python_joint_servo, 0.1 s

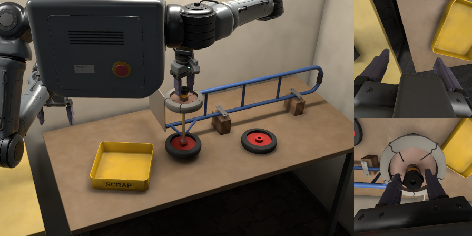R joints 85 47 -108 120 -72 -14 123, 369 -218 307, 0 0 -100, -61 79 0, 48. L joints -37 6 -6 141 7 -103 2, 217 236 271, 0 0 -100, 0 -100 0, 94. Torso joints 593. Base. Camera -1124 -209 1242, 81 1 -58, 1 -100 0
right.servo_j([1.475, 0.827, -1.886, 2.090, -1.263, -0.246, 2.145])
right.gripper.move(0.048)
left.servo_j([-0.648, 0.113, -0.102, 2.453, 0.125, -1.799, 0.028])
left.gripper.move(0.094)
torso.move(0.593)
base.move(0.000, 0.000, 0.000)

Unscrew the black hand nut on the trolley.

right.servo_j([1.450, 0.831, -1.857, 2.085, -1.280, -0.255, 2.519])
right.gripper.move(0.030)
left.servo_j([-0.648, 0.113, -0.102, 2.451, 0.125, -1.796, 0.028])
torso.move(0.594)
